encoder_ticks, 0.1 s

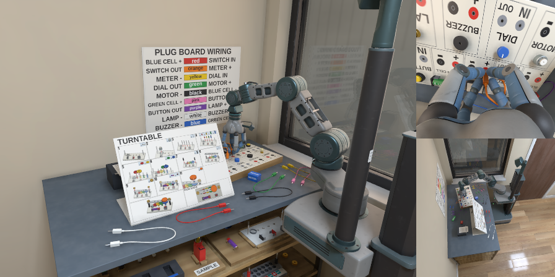R joints 29 -44 36 77 0 67 -50, 652 42 73, 0 0 -100, 41 91 0, 17, tips 0 -15 158, 16 0 158, 0 21 158, -21 0 158. Torso joints 562. Base. Camera -468 866 610, 81 -49 -33, -51 -86 2
2372,1552,2459,2925,2045,2806,1477,17,0,-15,158,16,0,158,0,21,158,-21,0,158,562,0,0,2048

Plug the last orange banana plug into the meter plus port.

2373,1552,2460,2925,2045,2805,1476,13,0,-10,158,10,0,158,0,21,158,-21,0,158,562,0,0,2048
